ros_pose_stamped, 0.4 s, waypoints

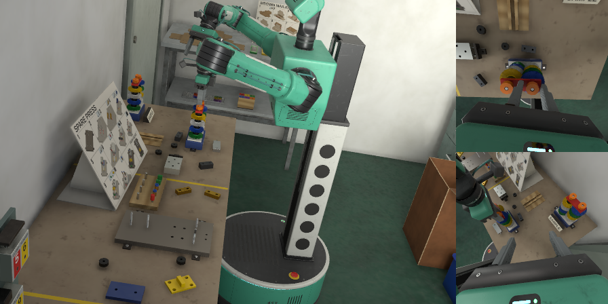R 473 -141 1102, 29 50 -82, 86 -51 0, 73. L 426 49 975, 0 0 -100, -23 -97 0, 36. Base. Camera 488 2007 1771, -9 -89 -46, -99 3 15
right_pose: {position: {x: 0.4727, y: -0.1406, z: 1.1024}, orientation: {x: -0.827, y: -0.473, z: -0.263, w: 0.151}}
right_gripper: {position: 0.0727}
left_pose: {position: {x: 0.4260, y: 0.0488, z: 0.9753}, orientation: {x: -0.993, y: 0.115, z: -0.001, w: 0.000}}
left_gripper: {position: 0.0364}
base: {forward: 0.0000, left: 0.0000, turn_left: 0.000}

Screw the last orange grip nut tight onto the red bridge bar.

right_pose: {position: {x: 0.4732, y: -0.1407, z: 1.1023}, orientation: {x: -0.830, y: -0.469, z: -0.261, w: 0.151}}
left_pose: {position: {x: 0.4261, y: 0.0508, z: 0.9753}, orientation: {x: -0.948, y: -0.317, z: 0.000, w: 0.001}}
base: {forward: 0.0000, left: 0.0002, turn_left: 0.000}
